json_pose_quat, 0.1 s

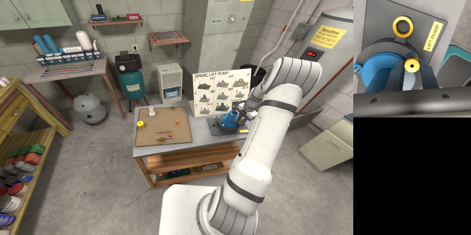R 581 -238 82, 1 2 -100, -86 -52 -2, 25. Base. Camera 3 155 730, 67 4 -74, 6 -100 0
{"arm": {"position": [0.581, -0.238, 0.082], "rotation": [0.013, -0.871, 0.491, 0.001], "gripper": 0.025}, "base": [0.000, 0.000, 0.000]}

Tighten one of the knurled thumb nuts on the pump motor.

{"arm": {"rotation": [0.014, -0.727, 0.687, 0.003], "gripper": 0.021}}
